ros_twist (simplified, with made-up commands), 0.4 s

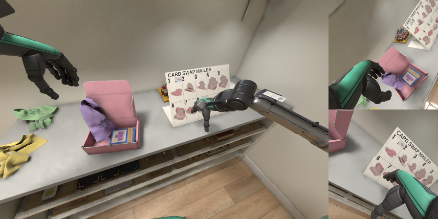R 472 -203 141, 2 -1 -100, 98 18 1, 96, tips 15 -11 123, 21 104 125, 4 105 125, -13 105 121, -28 104 103. L 442 237 334, 0 1 -100, -98 20 0, 51, tips 15 -14 124, 21 -80 125, 4 -81 125, -13 -81 122, -28 -83 109. Base. Head -6 33. Camera 149 -7 492, 75 -9 -66, -10 -99 2

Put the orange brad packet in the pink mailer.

right_twist: {linear: {x: 0.000, y: 0.000, z: 0.000}, angular: {x: 0.00, y: 0.00, z: 0.00}}
right_gripper: {position: 0.095}
right_thumb: {thumb_x: 0.000, thumb_y: 0.000, thumb_z: 0.000}
right_index: {index_x: 0.000, index_y: 0.000, index_z: 0.000}
right_middle: {middle_x: 0.000, middle_y: 0.000, middle_z: 0.000}
right_ring: {ring_x: 0.000, ring_y: 0.000, ring_z: 0.000}
right_little: {little_x: 0.000, little_y: 0.000, little_z: 0.000}
left_twist: {linear: {x: 0.000, y: 0.000, z: 0.000}, angular: {x: 0.00, y: 0.00, z: 0.00}}
left_gripper: {position: 0.052}
left_thumb: {thumb_x: 0.000, thumb_y: 0.000, thumb_z: 0.000}
left_index: {index_x: 0.000, index_y: 0.000, index_z: 0.000}
left_middle: {middle_x: 0.000, middle_y: 0.000, middle_z: 0.000}
left_ring: {ring_x: 0.000, ring_y: 0.000, ring_z: 0.000}
left_little: {little_x: 0.000, little_y: 0.000, little_z: 0.000}
cmd_vel: {linear: {x: 0.061, y: -0.275}, angular: {z: 0.063}}
head: {pan: 0.00, tilt: 0.00}
